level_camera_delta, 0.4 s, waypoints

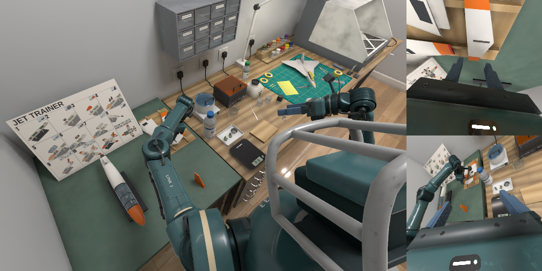R 309 473 497, -77 53 35, 60 43 67, 110. L -156 742 568, -43 87 -26, 51 0 -86, 49. Base. Camera 1582, 2 78 62, 100 -2 0

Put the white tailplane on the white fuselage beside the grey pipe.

R500500500 L491531496501499501500 B500500500
